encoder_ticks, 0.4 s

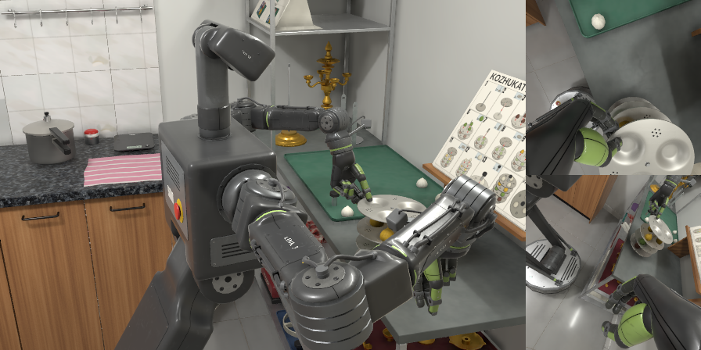R joints 74 100 -61 122 118 -84 -50, 279 -380 223, -7 -22 -97, 26 94 -23, 18, tips 15 31 124, 23 63 126, 6 63 125, -10 40 66, -21 39 60. L joints 77 55 -75 114 90 -75 158, 460 129 174, 21 -83 -51, 5 -51 86, 0, tips 17 -44 122, 23 -57 125, 8 -55 124, -11 -43 55, -22 -42 51. Torso joints 458. Base. Camera -280 -1071 800, 33 87 -37, 93 -36 -1
2887,3188,1354,3438,3391,1087,1475,18,15,31,124,23,63,126,6,63,125,-10,40,66,-21,39,60,2927,2677,1197,3341,3068,1195,3842,0,17,-44,122,23,-57,125,8,-55,124,-11,-43,55,-22,-42,51,458,0,0,2048

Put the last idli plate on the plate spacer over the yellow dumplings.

2890,3187,1360,3436,3394,1079,1479,17,15,32,124,23,63,126,6,63,125,-10,41,66,-21,39,60,2954,2679,1170,3338,3081,1206,3840,0,19,-66,111,22,-47,121,5,-42,117,-10,-43,56,-22,-42,51,454,0,0,2048
